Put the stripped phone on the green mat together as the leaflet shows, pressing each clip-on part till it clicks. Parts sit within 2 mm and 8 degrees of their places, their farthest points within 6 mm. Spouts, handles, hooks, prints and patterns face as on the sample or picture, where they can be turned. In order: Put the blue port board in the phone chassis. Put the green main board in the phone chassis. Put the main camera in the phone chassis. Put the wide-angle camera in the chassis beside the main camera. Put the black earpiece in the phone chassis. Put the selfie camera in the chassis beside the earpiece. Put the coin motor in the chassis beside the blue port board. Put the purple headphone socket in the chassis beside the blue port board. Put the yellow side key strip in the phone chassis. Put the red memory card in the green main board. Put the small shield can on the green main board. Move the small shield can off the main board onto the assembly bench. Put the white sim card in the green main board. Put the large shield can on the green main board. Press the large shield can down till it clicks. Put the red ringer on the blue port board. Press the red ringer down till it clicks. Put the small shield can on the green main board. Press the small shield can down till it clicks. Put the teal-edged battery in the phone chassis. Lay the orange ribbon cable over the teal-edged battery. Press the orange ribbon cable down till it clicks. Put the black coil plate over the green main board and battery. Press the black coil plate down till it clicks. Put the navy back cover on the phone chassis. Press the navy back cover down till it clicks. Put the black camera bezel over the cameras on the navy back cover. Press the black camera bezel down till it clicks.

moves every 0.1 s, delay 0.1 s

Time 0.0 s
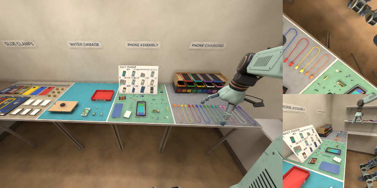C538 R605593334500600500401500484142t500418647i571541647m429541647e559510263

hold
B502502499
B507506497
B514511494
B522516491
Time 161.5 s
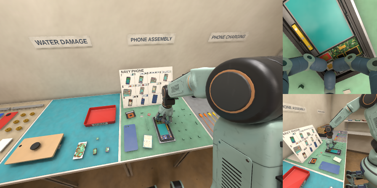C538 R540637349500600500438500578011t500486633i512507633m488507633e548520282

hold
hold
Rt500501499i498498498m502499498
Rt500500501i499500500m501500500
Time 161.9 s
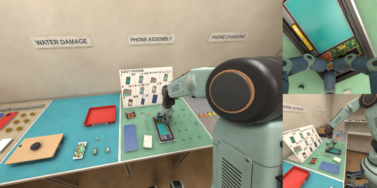C538 R540637349500600500438500578011t500486633i512507633m488507633e548520282

Rt500498500i502501500m498501500
Rt500496500i504502500m496502500
hold
hold
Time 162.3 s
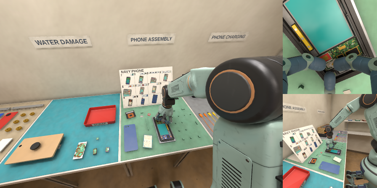C538 R540637349500600500438500578017t500483633i514508633m485508632e549520282

Ri501501500
hold
Rt500499500
hold
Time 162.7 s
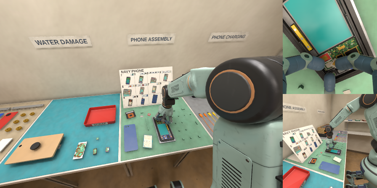C538 R540637349500600500438500578020t500482632i515509633m484508632e548520282

hold
R500498500
R500496500
R500494500
R500493500
R500495500
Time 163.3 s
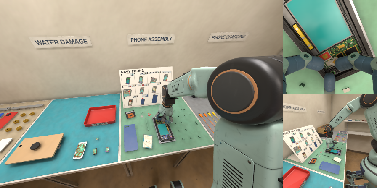C538 R540635349500600500438500578020t500482632i515509633m484509632e549519281

hold
hold
hold
R500495500
R500490500
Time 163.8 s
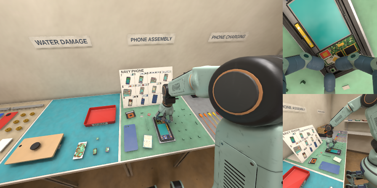C538 R540634349500600500438500578020t500482632i515509633m484509632e549519280

R500489500
R500490501
R500494500
hold
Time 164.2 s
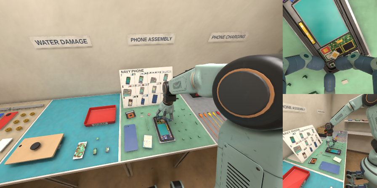C538 R540630349500600500438500578020t500482632i515509633m484509632e549518278

R500500500
hold
Rt500501500
Rt500509503i497499503m503498502
Rt500524507i498501514m501500514
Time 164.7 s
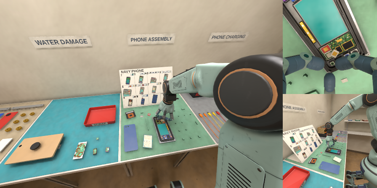C538 R540629349500600500438500578018t500484633i515509634m485508633e549517278

Rt500539503i499503520m499500521
Rt500543492i498503517m500500518
Rt500527492
hold
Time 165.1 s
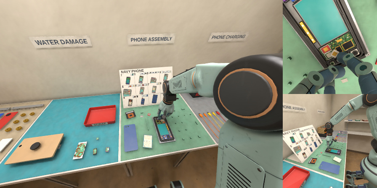C538 R540629349500600500438500578030t500529633i515513655m482509655e549517278

hold
Rt500498502i497498497m503498497
Rt500488508i497496485m505497486
Rt500476513i501496467m502499467
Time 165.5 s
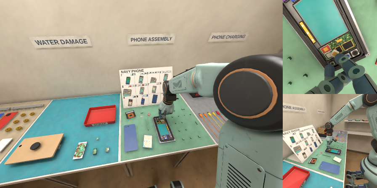C538 R540629349500600500438500578024t500529634i511511653m487507653e549517278

Rt500472513i505499459m495503459
Rt500483507i508503471m491506468
Rt500486506i503504481
Rt500492503m498503494
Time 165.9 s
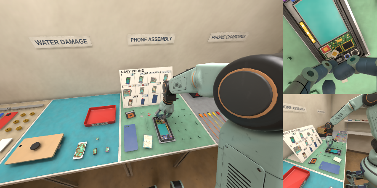C538 R540629349500600500438500578010t500504646i514508612m485509610e549517278

Rt500495501i502502497m499501498
R500500500500502500500t500497501i501501498
R499501500500512500500
R498501500500523500500
